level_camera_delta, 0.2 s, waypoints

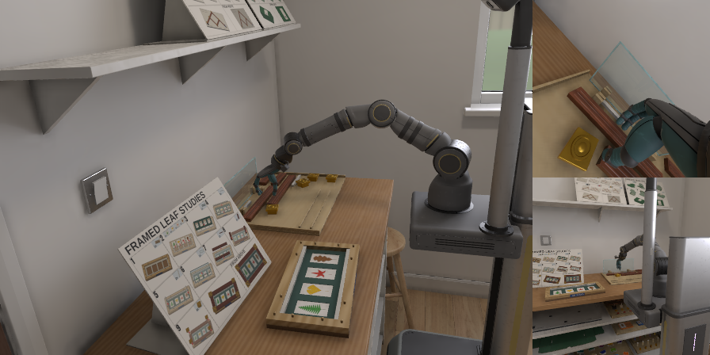R -44 625 1470, 0 100 0, -95 0 32, 42, tips 12 12 104, 18 67 105, 4 67 105. Base. Camera 702, -3 36 93, 100 7 0

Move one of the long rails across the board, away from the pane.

R481495506t500501500i500500500m500500500 B500500500
